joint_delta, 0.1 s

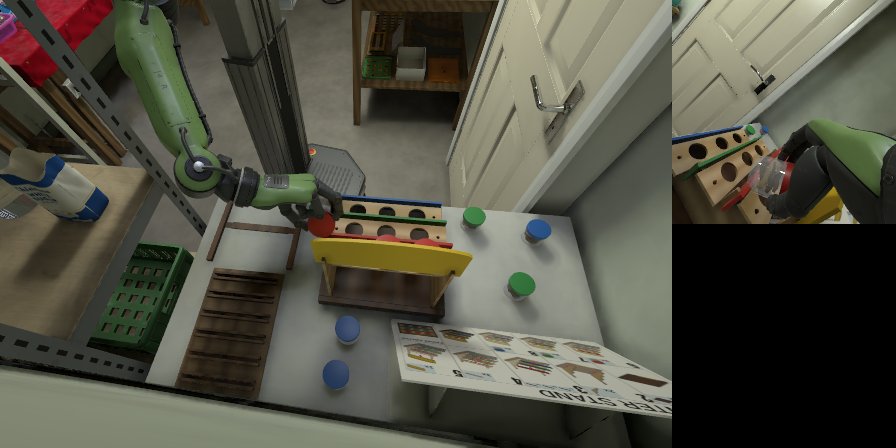R joints -34 76 51 55 51, 352 -640 228, 44 -4 -90, 79 49 37, 45, tips 15 16 124, 24 75 125, 7 76 125, -10 42 56. Torso joints 860. Base. Camera 511 -930 741, -21 48 -85, 95 32 -6

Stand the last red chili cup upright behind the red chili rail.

R515492516478408485t501512498i499494499m500494499r500500500 T503 B500500500
